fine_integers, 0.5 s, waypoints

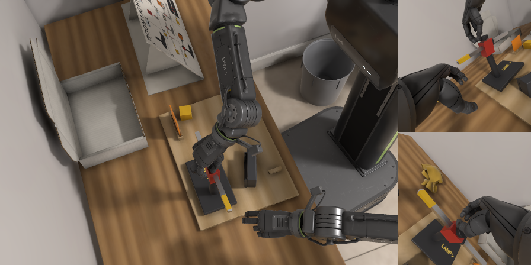R 593 57 212, 0 0 -100, 100 -1 0, 11, tips 22 36 100, 20 60 105, 5 60 105, -8 34 53, -18 33 48. L 543 215 148, 15 -36 -92, -84 45 -31, 52, tips 13 -7 104, 20 -71 105, 5 -72 105, -9 -34 55, -18 -33 50. Base. Camera 769 477 1289, -17 -43 -89, -87 49 -7
59253,5697,21203,22339,22062,46,1088,2155,3633,10013,1992,5955,10507,522,6008,10515,-839,3380,5255,-1832,3321,4759,54265,21546,14817,15037,-26337,6071,5167,1260,-726,10426,2003,-7136,10527,514,-7169,10529,-853,-3428,5496,-1797,-3286,5013,0,0,0

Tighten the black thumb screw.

59040,5390,20957,22314,22064,-33,5349,387,-511,10233,1993,6072,10514,521,6195,10575,-839,3374,5450,-1779,3271,4908,54223,21483,14849,15043,-26347,6060,5154,1263,-715,10425,2003,-7153,10527,513,-7185,10532,-855,-3428,5471,-1738,-3288,4935,-13,-2,4
